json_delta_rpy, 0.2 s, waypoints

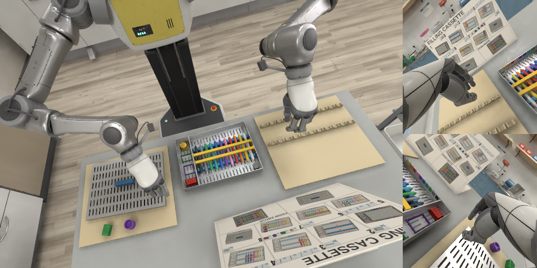R 666 -95 72, 16 2 -99, 92 36 16, 18, tips 15 26 134, 16 76 136, 7 46 78, -11 43 71. L 593 343 152, 1 -1 -100, -100 1 -1, 15, tips 16 -35 135, 26 -66 136, 7 -67 136, -11 -44 71. Base. Camera 882 85 721, -50 -2 -87, 21 97 -15

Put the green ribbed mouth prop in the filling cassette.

{"right": {"position": {"x": 13.6, "y": -39.1, "z": -0.4}, "rotation": {"roll": -0.5, "pitch": 1.4, "yaw": 9.5}, "grip": 0.17, "thumb": {"thumb_x": -0.3, "thumb_y": -0.2, "thumb_z": 0.0}, "index": {"index_x": -0.1, "index_y": -0.6, "index_z": 0.0}, "middle": {"middle_x": 0.1, "middle_y": 0.9, "middle_z": 1.6}, "ring": {"ring_x": 0.0, "ring_y": 0.6, "ring_z": -0.3}}, "left": {"position": {"x": -0.4, "y": -0.4, "z": -0.3}, "rotation": {"roll": -0.1, "pitch": 0.1, "yaw": 0.0}, "grip": 0.16, "thumb": {"thumb_x": -0.1, "thumb_y": 0.5, "thumb_z": -0.7}, "ring": {"ring_x": 0.0, "ring_y": -0.1, "ring_z": -0.3}}}
